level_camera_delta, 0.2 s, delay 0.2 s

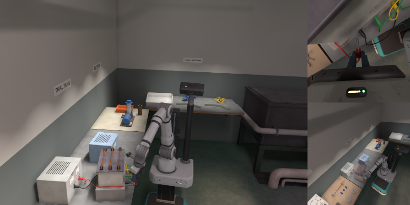R -87 935 1250, -20 97 10, 48 0 88, 14. Base. Camera 1048, 1 31 95, 100 -4 0

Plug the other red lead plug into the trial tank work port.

R499505510499496498487 B500500500
